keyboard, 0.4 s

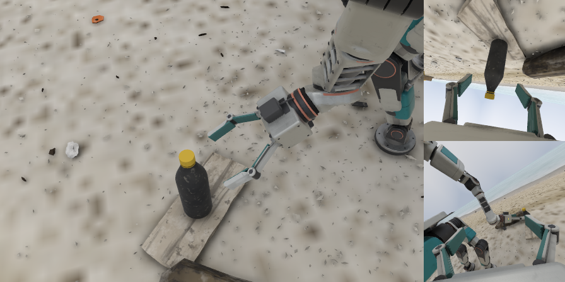R 155 411 879, -14 7 -99, -93 32 15, 144. L -28 676 466, -81 54 -22, 26 -1 -97, 113. Camera 864, -6 80 60, 100 7 0

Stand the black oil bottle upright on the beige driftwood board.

L> d26 r44 w7
